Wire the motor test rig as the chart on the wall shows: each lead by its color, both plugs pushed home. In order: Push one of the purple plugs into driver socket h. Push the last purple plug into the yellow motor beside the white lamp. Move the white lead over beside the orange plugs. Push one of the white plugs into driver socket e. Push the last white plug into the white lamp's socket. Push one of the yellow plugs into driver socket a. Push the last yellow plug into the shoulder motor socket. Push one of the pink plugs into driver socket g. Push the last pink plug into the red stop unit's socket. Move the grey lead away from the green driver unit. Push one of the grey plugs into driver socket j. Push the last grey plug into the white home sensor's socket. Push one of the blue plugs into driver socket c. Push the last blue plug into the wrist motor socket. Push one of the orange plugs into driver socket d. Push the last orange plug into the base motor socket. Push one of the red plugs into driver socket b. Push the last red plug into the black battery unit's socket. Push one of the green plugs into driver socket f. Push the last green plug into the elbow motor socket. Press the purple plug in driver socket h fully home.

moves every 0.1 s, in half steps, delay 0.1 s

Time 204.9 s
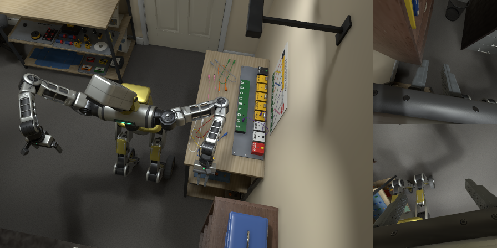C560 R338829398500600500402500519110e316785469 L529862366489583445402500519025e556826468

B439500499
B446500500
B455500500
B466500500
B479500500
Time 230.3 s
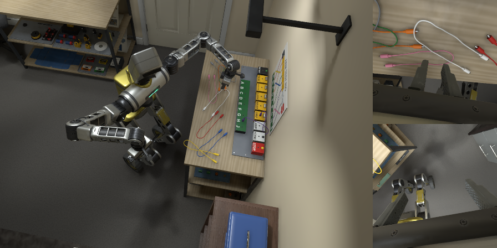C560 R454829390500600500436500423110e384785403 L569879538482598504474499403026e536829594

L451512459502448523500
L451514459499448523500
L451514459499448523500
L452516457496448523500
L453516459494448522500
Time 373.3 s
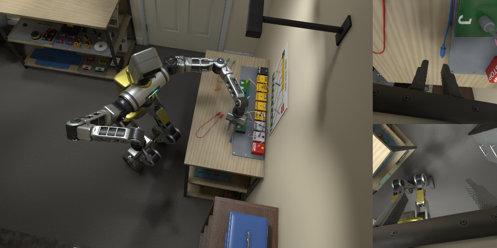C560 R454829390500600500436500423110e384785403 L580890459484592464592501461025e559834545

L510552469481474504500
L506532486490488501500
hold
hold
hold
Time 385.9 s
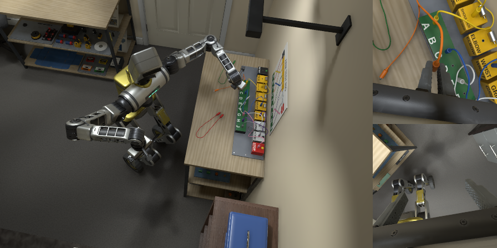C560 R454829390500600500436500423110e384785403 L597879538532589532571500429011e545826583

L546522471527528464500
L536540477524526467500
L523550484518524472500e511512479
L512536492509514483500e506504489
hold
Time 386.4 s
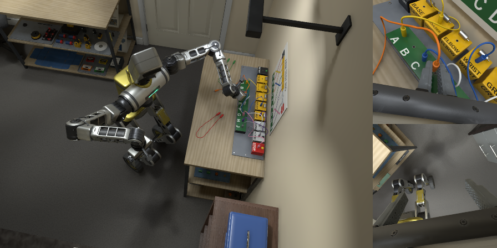C560 R454829390500600500436500423110e384785403 L608888531565565539550501414011e551828574

hold
L500500500500500500500
hold
L500502500
L503512494503500494500
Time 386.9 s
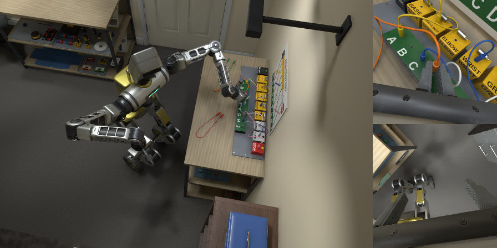C560 R454829390500600500436500423110e384785403 L609888530567564538550500413011e551828574

L507522490506500492500
L506524492504500493500
L503522497
L500522500
L500522500
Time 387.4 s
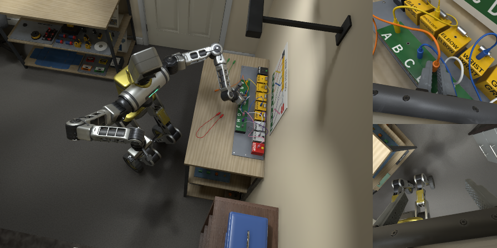C560 R454829390500600500436500423110e384785403 L610893529569560540550500413011e553829570

L500526500
L500530500
L500528500
hold
hold
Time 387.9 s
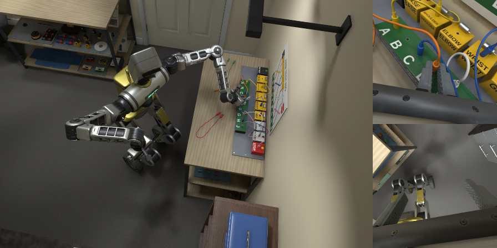C560 R453829390500600500436500423110e384785403 L610896529570558541550499414011e554831568

L500506500
L500498500
L500496500
hold
hold
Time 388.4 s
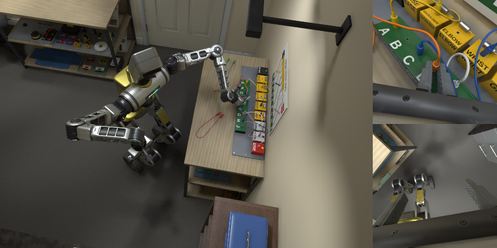C560 R454829390500600500436500423110e384785403 L610896529569560540550500413011e553831569

L500494500500500500515
hold
hold
hold
L490480493
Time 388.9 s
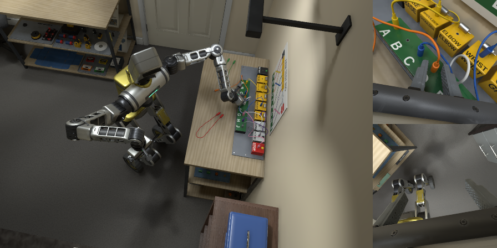C560 R454829390500600500436500423110e384785403 L610895529569560540550500413026e553831569

L475442485
L461408479497500503500e492470515
L453390476494500511500e491462514
L450394478488502522500
L449412490480502537500
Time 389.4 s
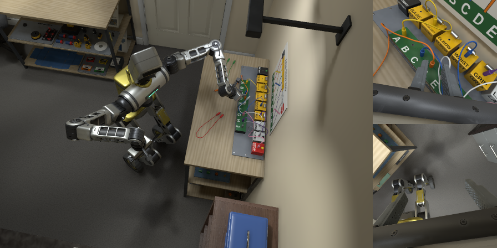C560 R454829390500600500436500423110e384785403 L601876524566565537549499413026e552825572

L446434512476502547500
L441458533474504551500
L437482550474504551500
L436500557474504551500
L437512561474504551500
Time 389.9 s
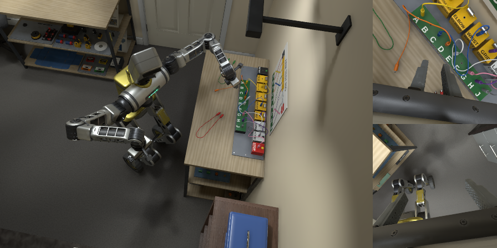C560 R454829390500600500436500423110e384785403 L586863531533593517546500411026e543824586

L438522563474504554500
L441530560475504553500
L444538555475504553500
L450548546477504552500
L459558538477504552500e475522515
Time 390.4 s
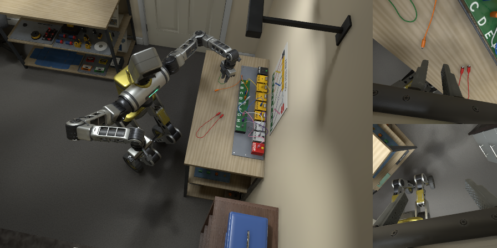C560 R454829390500600500436500423110e384785403 L570870546487599493542500409026e530832600

L469570529478504553500
L479580519478504553500
L487588512481502545500
L494590505488502531500
L497570503492502518500
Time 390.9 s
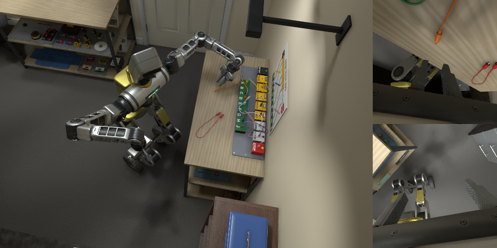C560 R454829390500600500436500423110e384785403 L563891552445580476540500408026e530833599

L500534500
hold
L500500500
hold
L500512500
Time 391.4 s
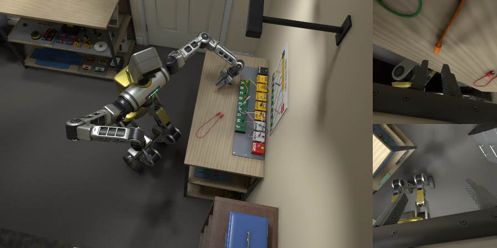C560 R454829390500600500436500423110e384785403 L563898552441576475539500408026e535832596

L497536500
L497548500
L499544499
L500528500
L500512500
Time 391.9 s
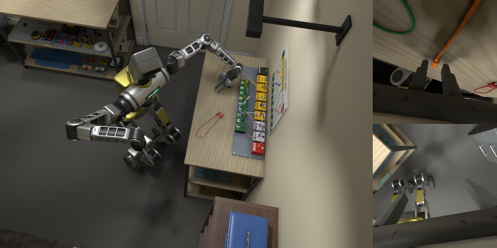C560 R454829390500600500436500423110e384785403 L563907552441577475539500408026e537832593

hold
hold
L500500500500500500474
hold
hold
hold
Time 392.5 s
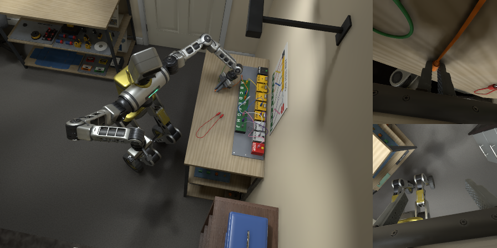C560 R454829390500600500436500423110e384785403 L563908552441577475539500408011e538832593

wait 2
L507462502505504490500
L515424505509508478500
L536408510513514464500
L556416516514518457500
L579432520516518452500
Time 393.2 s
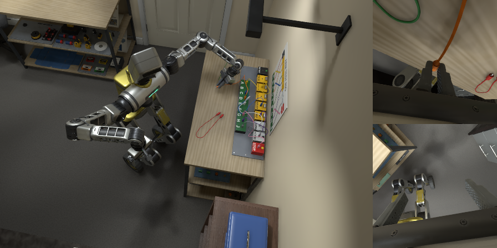C560 R454829390500600500436500423110e384785403 L565897552449584481535500406011e532832598

L590446523513518450500
L600458525512520448500
L605468525512520448500
L609476527509520448500
L609480527506520448500
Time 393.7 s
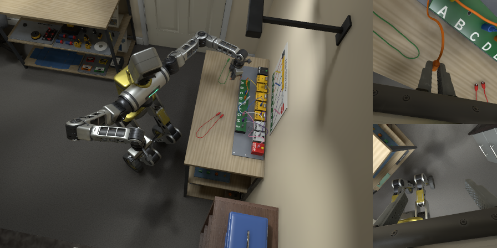C560 R454829390500600500436500423110e384785403 L588882558489599498518500402011e533831597

L612484527505518446500
L612488527502518446500
L612490527501520445500
L612494527498520445500
L612504527496520446500
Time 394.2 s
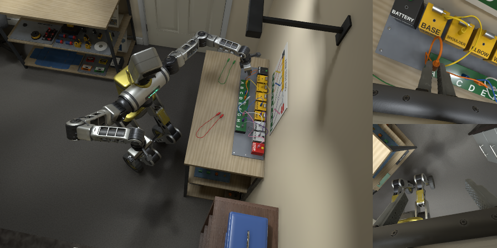C560 R454829390500600500436500423110e384785403 L620876566541591500499500400011e532831598

L608516525495520447500
L586538519495516453500
L557554515494512464500
L528540510497508479500
hold
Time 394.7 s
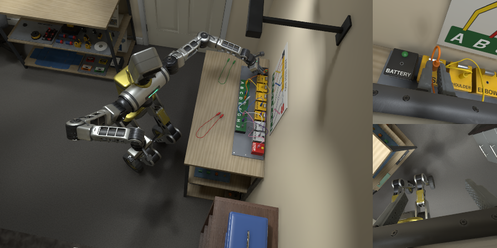C560 R454829390500600500436500423110e384785403 L643881572572569489485500401011e535831595

hold
hold
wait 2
L500502500
hold
L500502500
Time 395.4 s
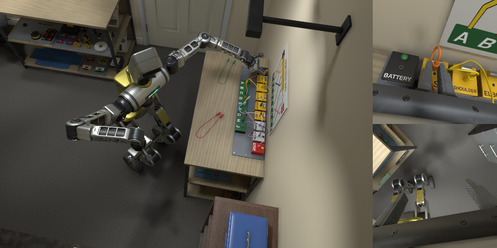C560 R454829390500600500436500423110e384785403 L645885573576564486482500402011e535831595

hold
hold
hold
L499510493
L496520487500500497500
L498524489
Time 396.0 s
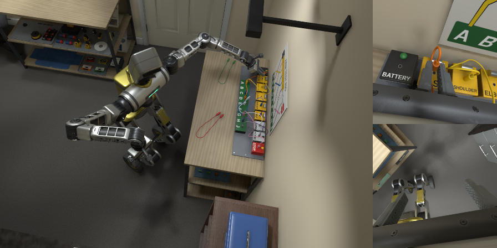C560 R454829390500600500436500423110e384785403 L645886572576564486482500402011e535831595

L499522496
L500522500
L500524500
L500526500
L500530500
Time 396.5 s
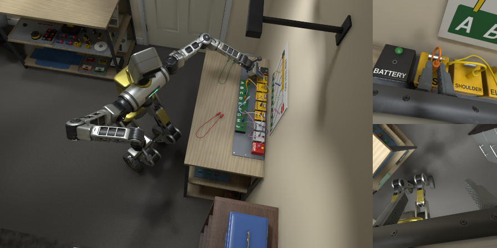C560 R454829390500600500436500423110e384785403 L645892571577562486482500402011e537832594

L500528500
L499526501
hold
hold
L499506501
L499498501
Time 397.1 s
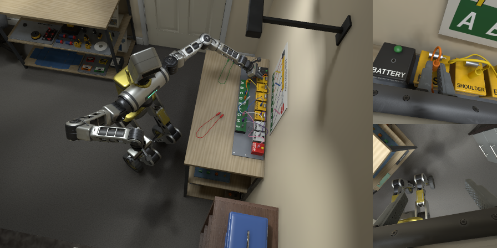C560 R453829390500600500436500423110e384785403 L645893571578561486482500402011e537832593

L497496500
hold
hold
L499494501500500500515
hold
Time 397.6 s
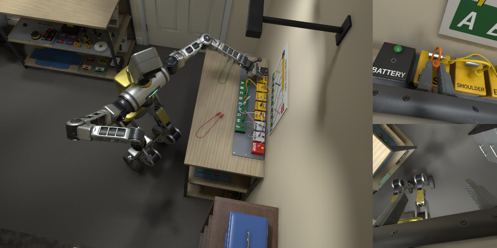C560 R454829390500600500436500423110e384785403 L645893571577563486482500402011e537832593

hold
L500500500
L496496498
L470472503
L440446512
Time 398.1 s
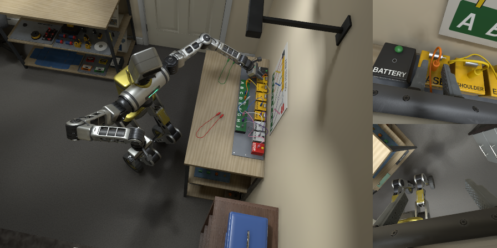C560 R454829390500600500436500423110e384785403 L644893571577563486482500402026e536832594

L422428518500508506500
L416424515502518514500
L418440503506530521500e445514532
L423460490510540529500e467512517
L424474480512546530500
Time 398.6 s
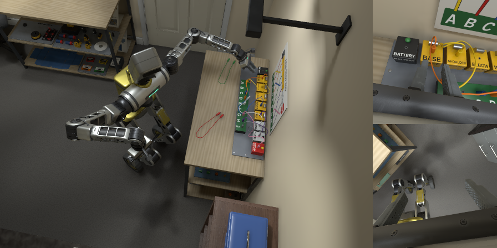C560 R454829390500600500436500423110e384785403 L625876574569570480471501404026e519833607

L423484473514546530500
L422490469519546529500
L423494465520546528500
L426500459522546526500
L432504454523546525500
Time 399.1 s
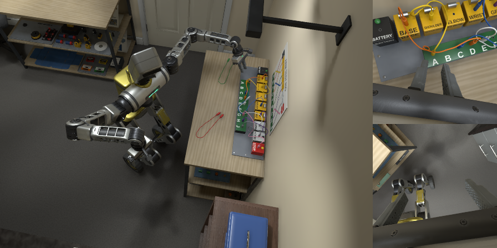C560 R454829390500600500436500423110e384785403 L605872567537588470436501423026e517832607

L441508446526546522500
L448512439528544521500
L457516436528544518500
L464518432529544514500
L473522427531544512500
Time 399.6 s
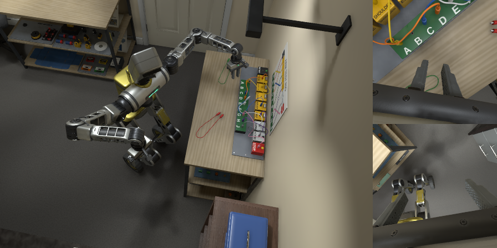C560 R454829390500600500436500423110e384785403 L590874552509598483410500456026e526830602

L479524424532544511500
L484526424532544505500
L484526424532544503500
Re499500501 L483524426531542501500e558496421
L483522426533542500500
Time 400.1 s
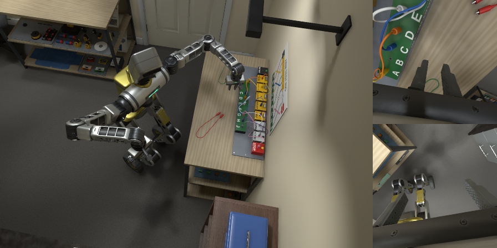C560 R454829390500600500436500423110e384785403 L585880533500599511400501495026e544830586

L479520427531544495500
L473522427531544493500
L469520428532544490500
Re500500500 L466518431530542488500e526496408
L461522435527542485500e519482406
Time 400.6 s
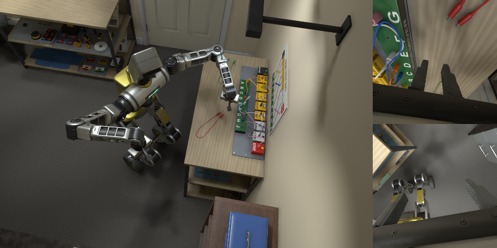C560 R454829390500600500436500423110e384785403 L579885515512593536405500531026e556830562

L461530441526542484500e513478406
L469546455523538484500e506482410
L480554470517530486500e501498425
L489538485509516492500
L496514496
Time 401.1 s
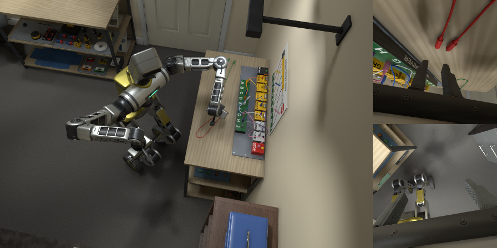C560 R454829390500600500436500423110e384785404 L570896499541577548424500565026e559826539

hold
L500500500499500501500
L500504500499500501492
L503522503500500500500
L504542504501498499500
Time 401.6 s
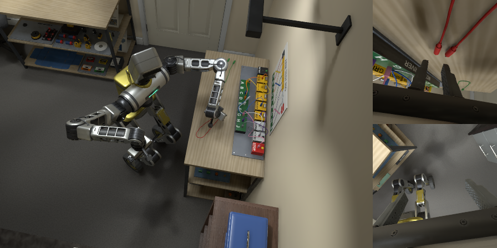C560 R454829390500600500436500423110e384785404 L569898499543577548426500567026e559827538

L503548503
L500538500
L500522500
hold
L500500500
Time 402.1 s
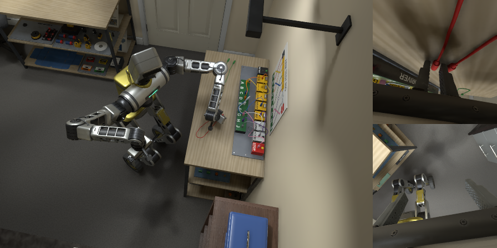C560 R454829390500600500436500423110e384785404 L570908499543576549425500566018e559832535

hold
hold
hold
hold
L501498499
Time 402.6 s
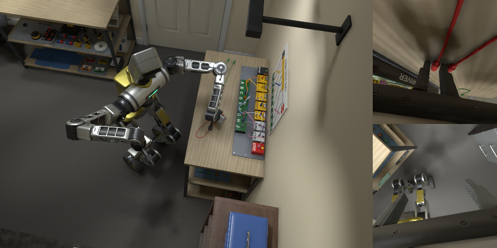C560 R454829390500600500436500423110e384785404 L570908499543576548425500566018e559832535

hold
hold
hold
L500500500500500500482
hold
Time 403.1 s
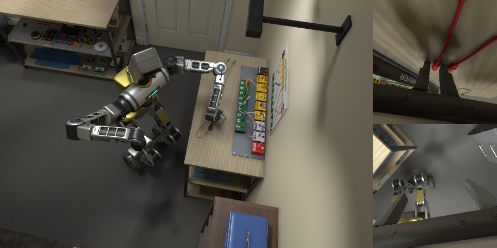C560 R454829390500600500436500423110e384785404 L570907499543576548425500566018e559832535

hold
hold
hold
hold
L501466504493492507500
L505434509485480514500
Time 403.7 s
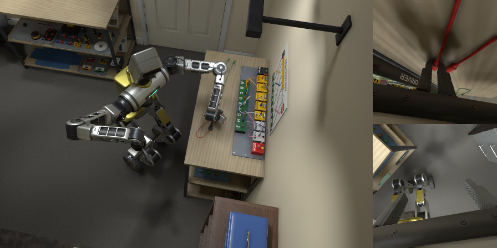C560 R454829390500600500436500423110e384785404 L570907499543577548425500566011e559832535

L512424516477470516500
L516434523471464519500
L523444531468462519500
L530450538467462517500
L534458542465462516500
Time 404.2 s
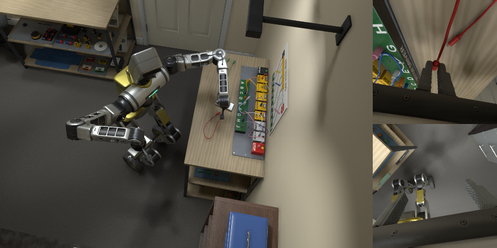C560 R454829390500600500436500423110e384785403 L574889505517592536409501541011e558825553

L538464547464462511500
L539472548464462509500
L542476551464462506500
L543480550463462504500
L545482551462462500500
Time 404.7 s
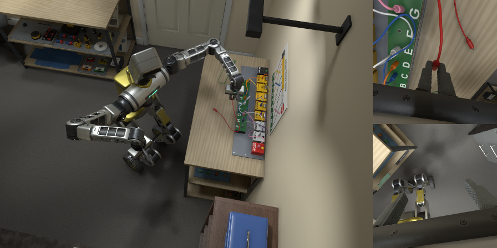C560 R454829390500600500436500423110e384785404 L585881518500600505400500507011e550826576

L543484553462462497500
L545486554463462496500
L546490553463464493500
L546492553464464490500
L546494553465462486500
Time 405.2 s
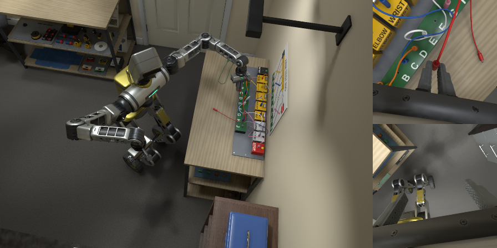C560 R454829390500600500436500423110e384785404 L597877532508596472404500472011e538829592

L546496553467462485500
L548502551465462483500
Re500498500 L548508551467462482500e454518532
L545520548470462479500
L541530544471462475500
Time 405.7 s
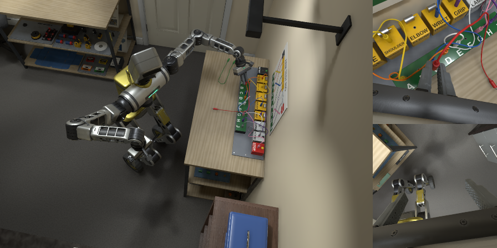C560 R454829390500600500436500423110e384785403 L609877546536580452420500440011e525832603

L530548535477466478500
L520554522482474481500
L510538510489486488500
hold
hold
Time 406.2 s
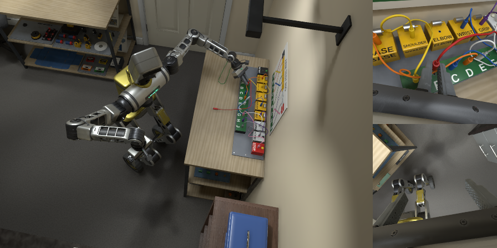C560 R454829390500600500436500423110e384785404 L615888553559564450435500424011e518835607

hold
L477504510504500504500
L457510518508500509500
L464520517
L487528504
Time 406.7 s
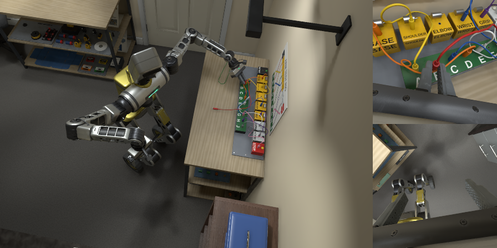C560 R454829390500600500436500423110e384785404 L609889555556568453436500424011e515835608

L512524489e519506491
L528510477e536502483
L534502472e539496480
L528502474e535496481
L512498489
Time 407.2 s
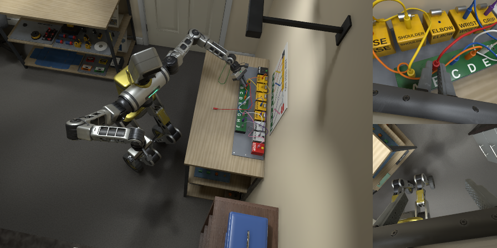C560 R454829390500600500436500423110e384785404 L614893551556568453435500424011e520835606

L497498503
L490500510
L493502507
L496510504
L499520501
